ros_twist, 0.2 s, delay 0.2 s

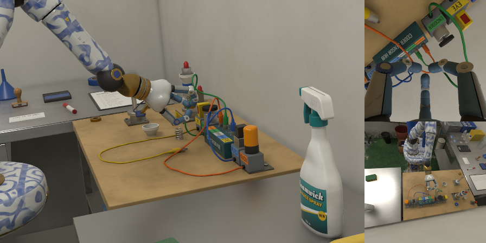R 639 186 118, 85 20 -49, 36 45 82, 15, tips 0 -16 132, 13 8 132, -13 8 132. Base. Camera 353 -1364 535, 16 95 -28, 98 -19 -9

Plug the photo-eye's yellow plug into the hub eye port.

twist: {linear: {x: -0.087, y: -0.026, z: 0.010}, angular: {x: 0.72, y: 0.67, z: -0.79}}
gripper: {position: 0.020}
thumb: {thumb_x: 0.000, thumb_y: 0.000, thumb_z: 0.000}
index: {index_x: 0.000, index_y: 0.000, index_z: 0.000}
middle: {middle_x: 0.000, middle_y: 0.000, middle_z: 0.000}
cmd_vel: {linear: {x: 0.000, y: 0.000}, angular: {z: 0.00}}
